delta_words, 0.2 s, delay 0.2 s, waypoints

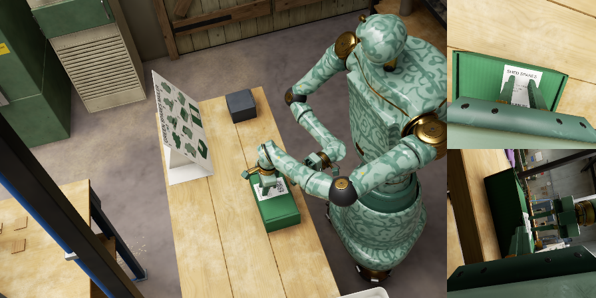R 55 1449 969, -82 9 -56, -9 -100 -2, 0. L -62 1428 935, -17 98 -3, -23 -1 97, 28. Base. Camera 2316, -12 78 62, 99 15 0

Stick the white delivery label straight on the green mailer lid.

R left 14 down 13 near 4 tipaway 0 open 1 L right 35 down 5 away 8 tipaway 1 B500500500
